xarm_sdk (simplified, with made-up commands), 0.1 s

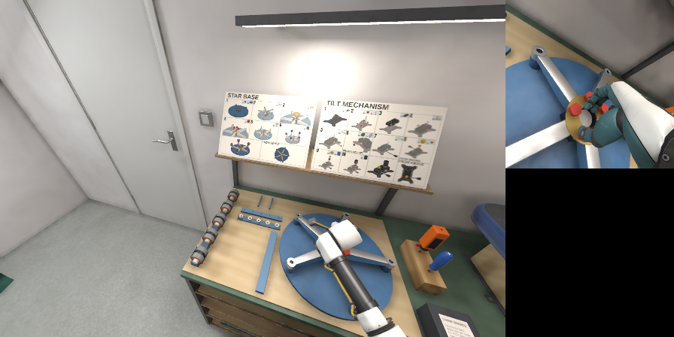R 421 -432 141, 0 0 -100, 73 -69 0, 32, tips 15 24 124, 23 70 125, 6 73 125, -10 40 66, -22 40 59. Base. Head -13 35. Camera 79 -24 817, 79 -18 -58, -22 -98 0
arm.set_servo_cartesian([421.0, -432.3, 140.5, 180.0, -0.2, 46.7])
arm.set_gripper_position(284)
arm.move_thumb(15.0, 24.2, 124.1)
arm.move_index(23.4, 69.7, 125.2)
arm.move_middle(6.2, 72.9, 125.2)
arm.move_ring(-9.8, 40.4, 65.7)
arm.move_little(-21.6, 39.5, 59.2)
base.move(0.0, 0.0, 0.0)
head.move(-12.7, 35.2)

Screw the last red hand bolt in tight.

arm.set_servo_cartesian([394.3, -434.5, 140.0, 180.1, -0.3, 48.4])
arm.set_gripper_position(231)
arm.move_thumb(15.5, 29.7, 123.5)
arm.move_index(23.4, 67.8, 124.7)
arm.move_middle(6.3, 69.5, 124.6)
arm.move_ring(-9.8, 40.4, 65.8)
arm.move_little(-21.3, 39.4, 58.7)
base.move(-0.1, 0.0, 0.0)
